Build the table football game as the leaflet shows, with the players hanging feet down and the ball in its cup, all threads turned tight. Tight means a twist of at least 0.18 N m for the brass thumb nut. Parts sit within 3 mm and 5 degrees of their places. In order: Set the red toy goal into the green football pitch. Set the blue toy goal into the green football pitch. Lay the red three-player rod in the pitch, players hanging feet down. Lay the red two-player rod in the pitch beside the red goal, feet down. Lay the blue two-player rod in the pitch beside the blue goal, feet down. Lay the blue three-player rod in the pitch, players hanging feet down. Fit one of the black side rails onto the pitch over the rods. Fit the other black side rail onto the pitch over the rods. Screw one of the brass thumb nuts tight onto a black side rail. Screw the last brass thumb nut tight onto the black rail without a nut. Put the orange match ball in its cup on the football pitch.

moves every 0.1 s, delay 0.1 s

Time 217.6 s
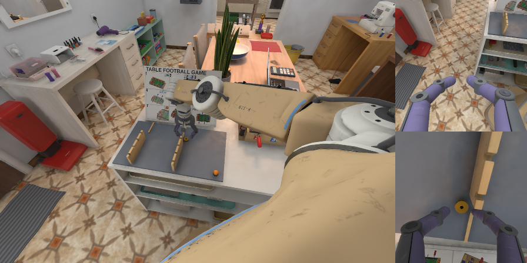C549 R483656378500600500400500506036t500473646i500526647e510564331 L363613241493564576600500509017t500517646i500483646e396579144 E460548

R502511498
R502506498
hold
R502499499
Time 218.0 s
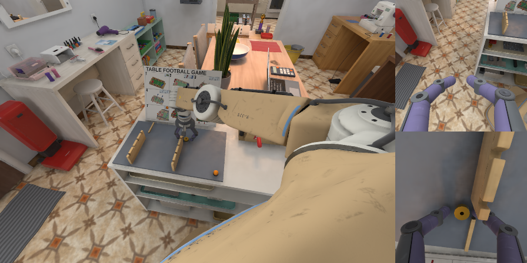C549 R483661378500600500400500506036t500473646i500526647e510568330 L363613241493564576600500509017t500517646i500483646e396579144 E460548

Rt500506500i500495500
hold
Rt500506500i500495500
Rt500506500i500495500
